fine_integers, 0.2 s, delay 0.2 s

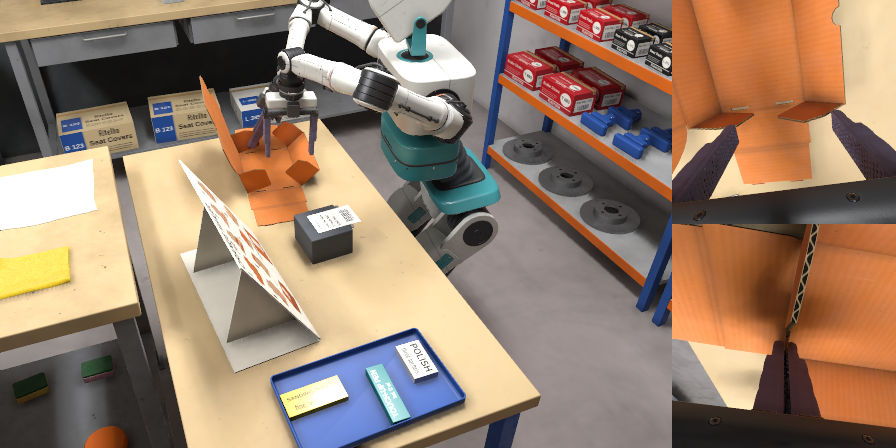R 535 -137 835, 51 1 -86, -2 100 0, 2. L 450 91 924, 9 0 -100, -100 0 -9, 109. Base. Camera 644 1576 1790, -17 -78 -60, -98 22 -1
53485,-13672,83471,-262,26066,47,236,44954,9080,92394,-21810,21748,-935,10948,0,0,0

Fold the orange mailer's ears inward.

53408,-13629,83176,-359,26138,139,0,44862,9115,90331,-21900,21665,-919,10948,-13,0,1
